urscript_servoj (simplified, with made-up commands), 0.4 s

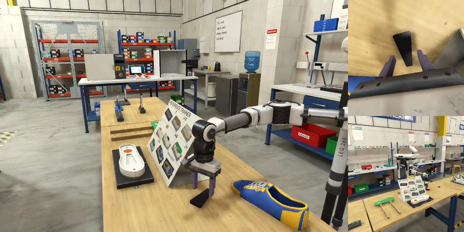R joints 79 89 -92 72 -91 88 -18, 697 -424 39, -1 0 -100, 19 -98 0, 58. Torso joints 654. Base. Camera 1211 29 513, -62 -73 -28, -76 65 -1
servoj([1.3726, 1.5489, -1.5996, 1.2490, -1.5799, 1.5421, -0.3164])
rq_move(120)
set_torso([0.654])
set_base([0.000, 0.000, 0.0000])

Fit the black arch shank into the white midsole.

servoj([1.3793, 1.5217, -1.6210, 1.2501, -1.5998, 1.5123, -0.3200])
set_base([0.000, 0.000, -0.0001])
